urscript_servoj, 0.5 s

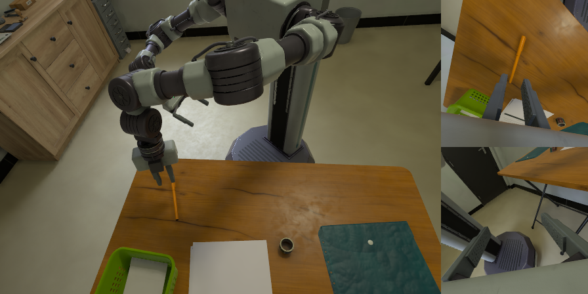R joints 46 52 -60 106 -62 37 -143, 351 -85 782, -37 86 -36, 93 33 -15, 104. L joints 107 14 -113 73 -79 12 -146, 614 149 847, 11 12 -99, -91 42 -5, 28. Torso joints 590. Camera 640 561 1450, -30 -53 -79, -78 61 -12
servoj([0.8113, 0.8996, -1.0485, 1.8522, -1.0797, 0.6417, -2.4943]) # right
rq_move(0) # right
servoj([1.8673, 0.2378, -1.9774, 1.2817, -1.3777, 0.2057, -2.5568]) # left
rq_move(187) # left
set_torso([0.590])

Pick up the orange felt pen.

servoj([0.8179, 0.9029, -1.0425, 1.8641, -1.0787, 0.6436, -2.4774]) # right
servoj([1.8768, 0.2357, -1.9757, 1.2777, -1.3851, 0.2144, -2.5608]) # left
set_torso([0.540])
